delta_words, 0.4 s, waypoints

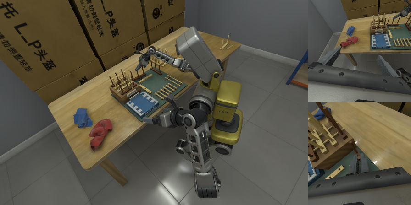R -258 792 1114, -72 68 -15, -21 0 98, 7. L -68 565 434, -70 50 52, 71 36 61, 110. Base. Camera 912, -10 74 67, 99 13 0

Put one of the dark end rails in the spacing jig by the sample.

R right 112 up 34 near 100 tipnear 1 ccw 9 tipleft 1 close 7 L right 0 B500500500
